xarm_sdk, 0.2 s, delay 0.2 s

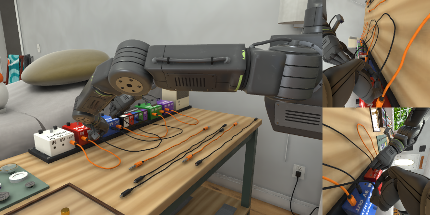R 702 96 858, 64 0 -77, 0 100 0, 0, tips 14 31 90, 16 46 92, 5 37 56, -8 35 51, -18 34 45. L 698 202 803, 60 -1 -80, 2 100 0, 0, tips 16 -30 90, 16 -46 92, 6 -37 55, -8 -35 49, -18 -35 45. Base. Camera -13 725 1135, 59 -77 -25, -80 -60 -1
right.set_servo_cartesian([702.3, 95.6, 858.3, -180.0, 39.8, 179.8])
right.set_gripper_position(0)
right.move_thumb(14.2, 30.7, 90.1)
right.move_index(16.1, 46.0, 92.0)
right.move_middle(5.4, 36.6, 56.2)
right.move_ring(-8.4, 35.1, 50.5)
right.move_little(-17.9, 33.9, 45.2)
left.set_servo_cartesian([698.1, 202.5, 802.7, -179.8, 37.0, 179.1])
left.set_gripper_position(0)
left.move_thumb(15.9, -30.4, 90.1)
left.move_index(16.0, -45.9, 91.7)
left.move_middle(5.6, -36.8, 55.0)
left.move_ring(-8.3, -35.2, 48.9)
left.move_little(-18.1, -34.5, 44.5)
base.move(0.0, 0.0, 0.0)

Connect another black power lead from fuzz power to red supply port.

right.set_servo_cartesian([702.4, 95.4, 858.2, -180.0, 39.8, 179.8])
right.move_thumb(14.6, 33.6, 88.6)
right.move_index(16.5, 42.8, 90.2)
right.move_middle(5.3, 36.6, 56.3)
right.move_ring(-8.5, 35.2, 50.7)
right.move_little(-17.6, 33.9, 45.1)
left.set_servo_cartesian([709.9, 204.4, 802.6, -179.8, 37.2, 179.2])
left.move_thumb(15.5, -35.3, 88.0)
left.move_index(16.0, -41.1, 89.7)
left.move_middle(5.6, -36.8, 54.9)
left.move_ring(-8.3, -35.2, 48.3)
left.move_little(-17.8, -34.8, 44.7)
base.move(0.0, -0.1, 0.0)
